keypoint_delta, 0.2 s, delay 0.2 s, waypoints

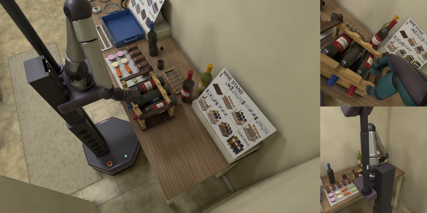R -166 1009 593, 0 100 0, 90 0 44, 32, tips 14 23 124, 24 70 125, 6 70 126, -10 40 66, -22 39 59. Base. Camera 1255, -2 87 49, 100 2 0

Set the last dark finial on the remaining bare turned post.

R500500502504500502496500498t500500500i500500500m500500500r500500500l500500500 B522619499
